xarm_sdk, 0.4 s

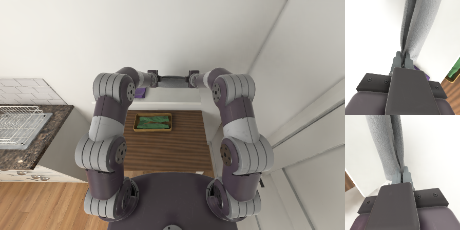R 701 -109 522, 84 11 -54, 54 1 84, 8. L 706 100 520, 83 -12 -55, -55 1 -84, 12. Base. Head 0 52. Camera 20 0 1015, 61 0 -79, 0 -100 0
right.set_servo_cartesian([701.1, -109.4, 521.6, 122.5, -3.2, 95.6])
right.set_gripper_position(76)
left.set_servo_cartesian([706.2, 100.3, 520.0, -123.1, -3.2, -95.9])
left.set_gripper_position(109)
base.move(0.0, 0.0, 0.0)
head.move(0.0, 52.1)

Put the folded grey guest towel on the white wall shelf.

right.set_servo_cartesian([763.5, -110.6, 507.2, 123.2, -2.7, 94.6])
right.set_gripper_position(57)
left.set_servo_cartesian([767.8, 100.6, 504.5, -123.5, -2.7, -95.2])
left.set_gripper_position(74)
base.move(-0.1, 0.0, 0.0)
